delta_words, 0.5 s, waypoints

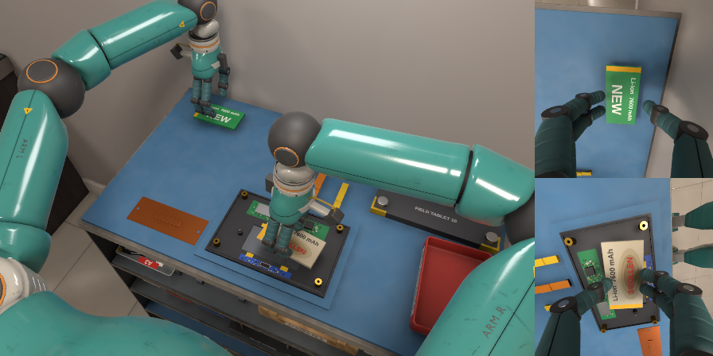R 19 627 361, -2 100 -2, -54 -3 -84, 37, tips 0 -24 146, 12 29 147, -12 29 147. L -141 636 719, 1 100 0, 41 0 91, 52, tips 0 35 145, 12 -33 146, -12 -33 147. Base. Camera 700, -3 79 61, 100 4 0

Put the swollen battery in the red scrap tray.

R right 123 up 1 near 37 cw 37 tipright 1 close 15t500509497i500492498m500491498 L right 1 open 1t500500500i500500500m500500500 B500500500
